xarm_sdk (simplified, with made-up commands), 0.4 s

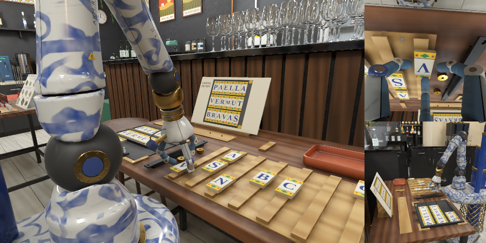R 358 80 12, 24 1 -97, 44 89 12, 40, tips 0 -38 141, 27 17 135, -11 7 130. Base. Camera -63 -344 291, 68 69 -25, 70 -71 -4
arm.set_servo_cartesian([358.1, 80.2, 12.4, 172.8, 12.2, 152.0])
arm.set_gripper_position(237)
arm.move_thumb(0.0, -37.9, 141.2)
arm.move_index(27.3, 17.3, 135.2)
arm.move_middle(-11.3, 6.6, 130.0)
base.move(0.0, 0.0, 0.0)

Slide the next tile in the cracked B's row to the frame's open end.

arm.set_servo_cartesian([358.6, 81.6, 28.1, 172.8, 12.2, 152.0])
arm.set_gripper_position(386)
arm.move_thumb(0.0, -43.8, 146.1)
arm.move_index(35.2, 20.8, 143.2)
arm.move_middle(-35.7, 20.1, 143.5)
base.move(-0.1, -0.1, 0.0)
